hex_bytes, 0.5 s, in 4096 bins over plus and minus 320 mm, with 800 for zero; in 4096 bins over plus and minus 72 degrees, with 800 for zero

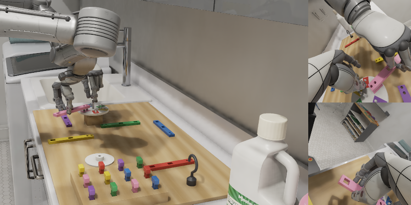R -304 442 1299, 4 100 8, -75 -2 66, 17, tips 15 28 135, 26 61 136, 7 62 135, -11 47 60. L -227 409 1381, 2 100 0, -65 2 76, 19, tips 18 -46 135, 25 -108 136, 7 -55 136, -10 -43 71. Base. Camera 541, 1 30 95, 100 -4 0

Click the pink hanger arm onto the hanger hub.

801804843800800800F9D80080080080080080080080080080080080086C81289E80D7E77FFDC68008008007FF833802800800800800800800800800800
